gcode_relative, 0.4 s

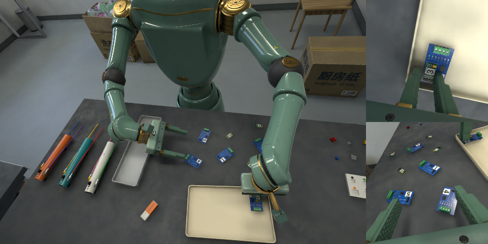R 546 167 69, -24 85 -47, 97 26 -2, 82. L 620 443 22, -3 2 -100, 29 -96 -3, 21. Camera 820 385 664, -49 -34 -80, -36 92 -17

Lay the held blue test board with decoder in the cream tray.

T1 G91 G1 X0.0 Y0.1 Z0.0
T2 G91 G1 X-0.5 Y-0.1 Z14.9 A-0.1 B0.0 C-0.5 S49.8
